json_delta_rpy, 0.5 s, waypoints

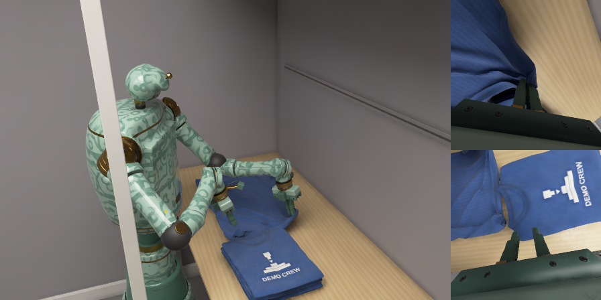R 375 -50 183, 29 17 -94, 50 -87 0, 28. L 587 160 104, 23 -1 -97, 87 -45 21, 4. Base. Camera 653 -1358 1072, -20 89 -41, 98 20 -4

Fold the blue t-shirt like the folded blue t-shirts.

{"right": {"position": {"x": -0.1, "y": 0.0, "z": -0.3}}, "left": {"position": {"x": -38.2, "y": -20.0, "z": -3.5}, "rotation": {"roll": -2.8, "pitch": 4.5, "yaw": 17.7}, "grip": 0.06}, "base": {"forward": 0.0, "left": -0.1, "turn_left": 0.0}}
